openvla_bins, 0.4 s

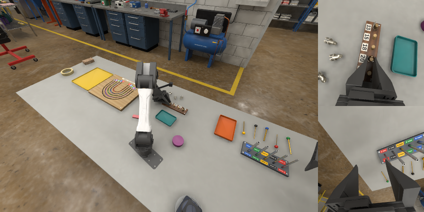R 595 261 466, 1 65 76, -72 -52 46, 75. L 73 -20 868, 55 78 29, -55 60 -58, 17. Camera 646, 0 -69 -73

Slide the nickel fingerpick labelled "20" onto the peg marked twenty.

128 128 128 128 128 128 255 128 129 129 129 128 127 109
